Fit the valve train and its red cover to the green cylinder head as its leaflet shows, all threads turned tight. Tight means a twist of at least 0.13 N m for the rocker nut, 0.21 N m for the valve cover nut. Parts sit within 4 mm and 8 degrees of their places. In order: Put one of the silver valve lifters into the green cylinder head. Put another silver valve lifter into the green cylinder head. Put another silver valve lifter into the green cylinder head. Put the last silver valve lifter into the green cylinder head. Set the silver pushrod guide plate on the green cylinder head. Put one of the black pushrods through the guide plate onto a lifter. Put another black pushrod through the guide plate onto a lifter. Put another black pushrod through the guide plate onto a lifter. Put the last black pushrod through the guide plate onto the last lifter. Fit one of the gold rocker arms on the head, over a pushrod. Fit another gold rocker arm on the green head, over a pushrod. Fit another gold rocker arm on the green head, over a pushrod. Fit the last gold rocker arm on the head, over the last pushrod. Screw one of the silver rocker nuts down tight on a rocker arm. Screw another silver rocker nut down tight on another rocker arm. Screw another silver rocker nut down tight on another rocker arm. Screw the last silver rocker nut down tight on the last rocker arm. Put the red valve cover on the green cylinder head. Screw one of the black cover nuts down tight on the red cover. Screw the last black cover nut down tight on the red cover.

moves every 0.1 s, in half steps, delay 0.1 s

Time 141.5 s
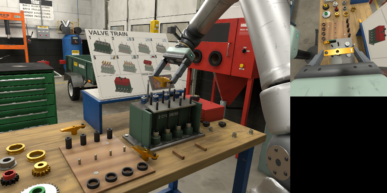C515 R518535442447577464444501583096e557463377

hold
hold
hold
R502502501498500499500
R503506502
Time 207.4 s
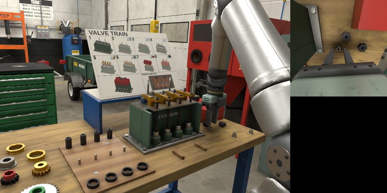C515 R575586466500600500577500563032e555477393

R502528501
R500518500
R500506500500500500468
hold
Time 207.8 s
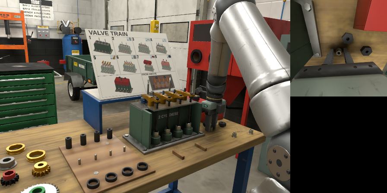C515 R575591466500600500577500563032e555480395

hold
hold
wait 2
R500496500
R500476500
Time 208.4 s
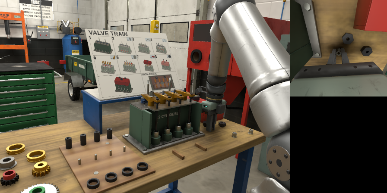C515 R575592466500600500577500563015e555480395

R500452497500496500500
R497432488500478500500
R493420480500458500500e501454456
R492408474500444500500
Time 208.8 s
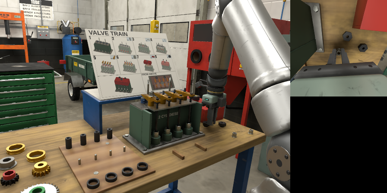C515 R574582465500600500572500569015e556475391

R492404471500440500500
R492404471500438500500
R487406470498438499500
R480410470498436499500
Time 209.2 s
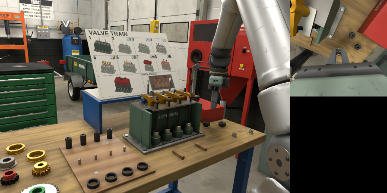C515 R573561459500600501535499594015e558463378

R469418471500434500500
R455432473500432500500
R444444475498432499500
R433458476497434500500
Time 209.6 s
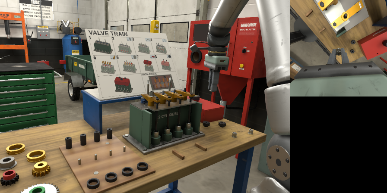C515 R566543452500600501484499599015e560456366

R420470479499434502500
R409486481500434500500
R401496482500436500500
R399500483500438500500
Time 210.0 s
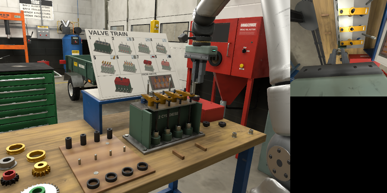C515 R548536447500600500437500578015e558453361

R401500485499440502500
R405504486499446502500
R420512486502454501500
R449520491502470501500
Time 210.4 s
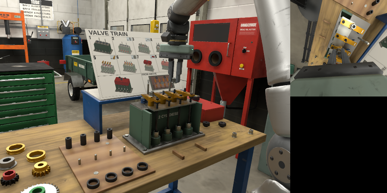C515 R526536444500600499409501542015e553454361

R480524497500486500500
R496518499
R498506499
hold
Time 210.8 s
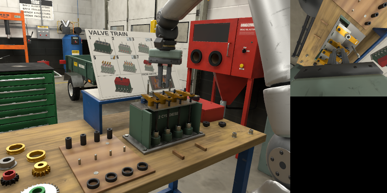C515 R519541442500600500404500528015e551455362

hold
hold
R502504501
R502510501
R502512501499498502500
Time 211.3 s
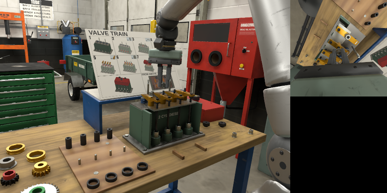C515 R519541443500600500404500528015e551455362

R502510501
R500510500500500500500
R498510499
R498512499
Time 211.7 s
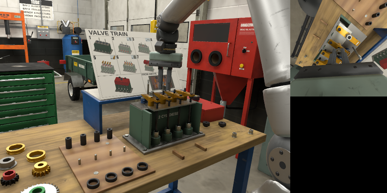C515 R520543443500600500404500527015e551455363

R500500500
hold
hold
hold
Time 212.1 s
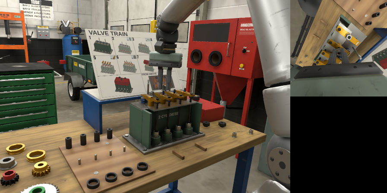C515 R520543443500600500404500527015e551455363

hold
hold
R498498499
hold
R500498500
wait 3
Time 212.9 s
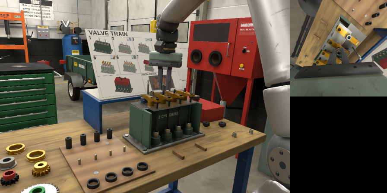C515 R520543443500600500404500527015e551455363

R500498500
R498496499
hold
R500500500
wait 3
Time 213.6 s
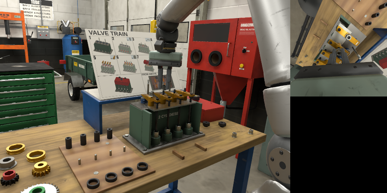C515 R520542443500600500404500527015e551455363

R500504500503500500500
R500508500
R501508498
R500510500
R502510501
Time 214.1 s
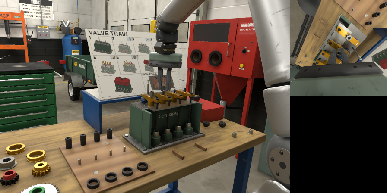C515 R519544442500600501404500527015e551455363

R502510501
R502508501
R502508501
R502506501
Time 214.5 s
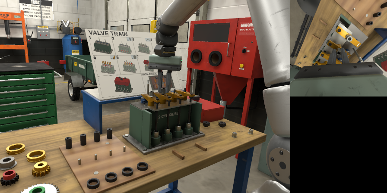C515 R519546442500600501404500527015e551455363

R502504501
hold
hold
R502502501500516500500
R500502500500534500500
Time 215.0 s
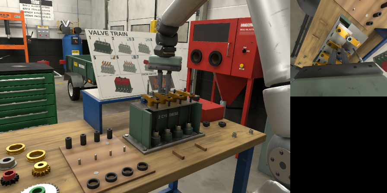C515 R519546442500600501404500529015e551455363

R500500500500550500500
R500500500500564500500
R500500500500582500500
R500502500500596500500
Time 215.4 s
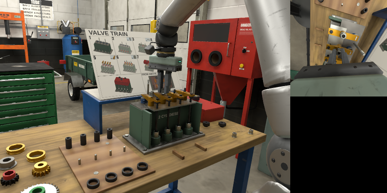C515 R519546442500600501425500566015e550455363

R500502500502602501500
R500502500502604501500
R501500498500604500500
R501500498499604502500
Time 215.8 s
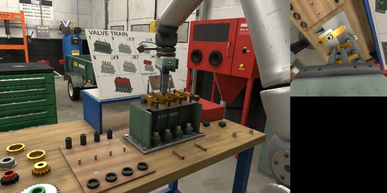C515 R519546442500600501494499600015e547455362

R501500498500604503500
R501500498502602501500
R501500498500602500500
R501500498499604502500
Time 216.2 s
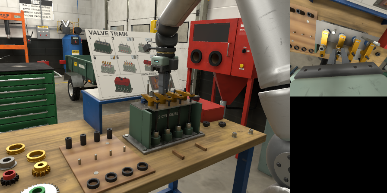C515 R519546443500600501567499574015e544455361

R501502498499604502500
R501502498500602500500
R501502498500602500500
R501502498499604502500e476504492
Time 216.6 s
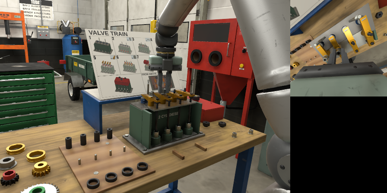C515 R519546443500600501600500504015e540456360

R500502497500604503500
R500500497500604500500
R500500497499604502500
R500500497500602503500
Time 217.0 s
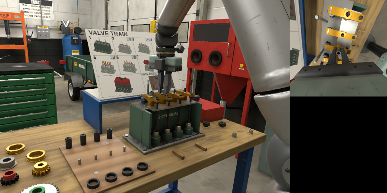C515 R520546443500600501572500431015e535457358

R500500497500602500500
R500500497500602500500
R498502499500604503500
R498502499500604503500
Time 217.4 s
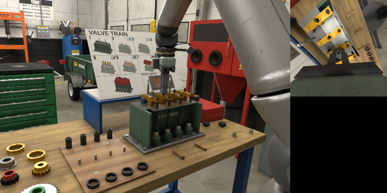C515 R520546442500600501501501400015e531458357

R498500499500602500500
R500500500500596500500
R500500500502566501500
R500500500500530500510
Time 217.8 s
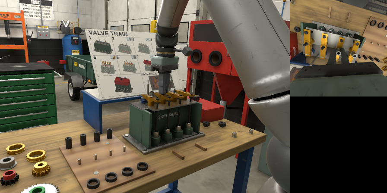C515 R520546442500600501434501425015e525460356

R500500500500510500500
R500502500
hold
R500500500500492500500
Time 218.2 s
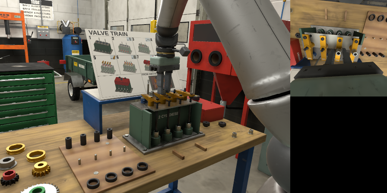C515 R519546442500600501428501431025e524460356

R500500500500456500500
R500500500500416500500
R500500500500400500500
R500500500500398500500e519492505
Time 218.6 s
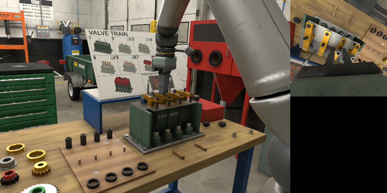C515 R519546442500600501464501407025e527459356

R500498500500396500500
R500500500500396500500
R502500501501398498500
R500500500500398497500
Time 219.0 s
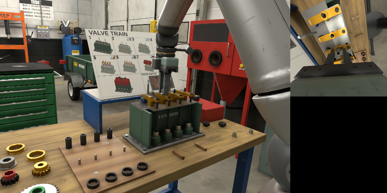C515 R520546442500600501541501409025e532457357

R498500499498396499500
R499500502500396500500
R500500500500398500500
R500500500500398500500
